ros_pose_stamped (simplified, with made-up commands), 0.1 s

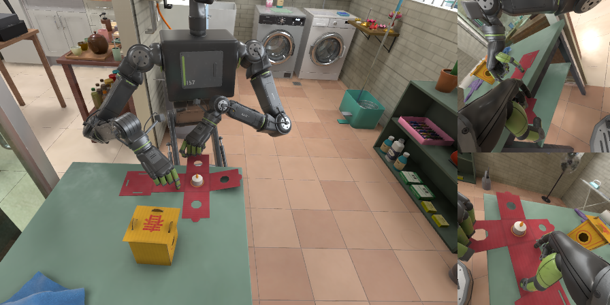R 418 -178 15, -9 14 -99, 83 56 0, 51, tips 15 2 124, 15 92 125, 6 43 74, -10 40 67, -22 39 60. L 288 -76 -3, 6 -10 -99, -56 82 -12, 30, tips 17 -16 107, 16 -77 108, 6 -44 75, -10 -40 66, -21 -39 60. Base. Camera 1010 -165 619, -73 24 -64, 26 96 6
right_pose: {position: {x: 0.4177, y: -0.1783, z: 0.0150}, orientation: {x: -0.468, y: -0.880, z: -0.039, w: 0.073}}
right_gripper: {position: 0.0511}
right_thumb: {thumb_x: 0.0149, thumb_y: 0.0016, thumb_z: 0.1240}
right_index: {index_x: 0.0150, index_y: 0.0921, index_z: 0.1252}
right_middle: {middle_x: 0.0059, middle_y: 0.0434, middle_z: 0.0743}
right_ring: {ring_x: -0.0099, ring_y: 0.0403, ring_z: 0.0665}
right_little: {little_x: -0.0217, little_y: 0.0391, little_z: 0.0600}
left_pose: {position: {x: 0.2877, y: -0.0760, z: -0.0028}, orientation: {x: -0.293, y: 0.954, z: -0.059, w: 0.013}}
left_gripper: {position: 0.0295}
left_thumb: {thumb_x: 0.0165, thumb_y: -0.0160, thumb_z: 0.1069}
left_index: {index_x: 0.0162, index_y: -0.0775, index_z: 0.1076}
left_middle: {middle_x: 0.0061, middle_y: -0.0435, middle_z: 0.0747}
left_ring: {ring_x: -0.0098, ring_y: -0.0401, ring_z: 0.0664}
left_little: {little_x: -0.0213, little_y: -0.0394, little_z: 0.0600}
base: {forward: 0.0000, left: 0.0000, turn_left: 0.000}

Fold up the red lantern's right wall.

right_pose: {position: {x: 0.4178, y: -0.1780, z: 0.0092}, orientation: {x: -0.467, y: -0.880, z: -0.045, w: 0.072}}
right_gripper: {position: 0.0365}
right_thumb: {thumb_x: 0.0130, thumb_y: 0.0056, thumb_z: 0.1250}
right_index: {index_x: 0.0151, index_y: 0.0921, index_z: 0.1252}
right_middle: {middle_x: 0.0059, middle_y: 0.0434, middle_z: 0.0745}
right_ring: {ring_x: -0.0097, ring_y: 0.0397, ring_z: 0.0661}
right_little: {little_x: -0.0215, little_y: 0.0391, little_z: 0.0601}
left_pose: {position: {x: 0.2892, y: -0.0763, z: 0.0001}, orientation: {x: -0.293, y: 0.954, z: -0.059, w: 0.013}}
left_gripper: {position: 0.0286}
left_thumb: {thumb_x: 0.0162, thumb_y: -0.0169, thumb_z: 0.1072}
left_index: {index_x: 0.0161, index_y: -0.0778, index_z: 0.1080}
left_middle: {middle_x: 0.0062, middle_y: -0.0435, middle_z: 0.0748}
left_ring: {ring_x: -0.0099, ring_y: -0.0406, ring_z: 0.0662}
left_little: {little_x: -0.0210, little_y: -0.0395, little_z: 0.0600}
base: {forward: 0.0001, left: 0.0000, turn_left: 0.000}
